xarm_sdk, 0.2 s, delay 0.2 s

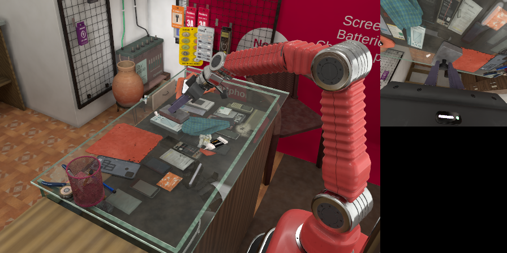R 668 -154 111, 65 12 -75, -17 98 0, 27. Camera 124 761 772, 37 -73 -58, -88 -48 4
arm.set_servo_cartesian([667.7, -154.1, 110.6, 179.8, 41.3, -170.2])
arm.set_gripper_position(181)

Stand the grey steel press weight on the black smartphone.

arm.set_servo_cartesian([706.9, -270.2, 115.1, 179.5, 41.5, -191.3])
arm.set_gripper_position(64)
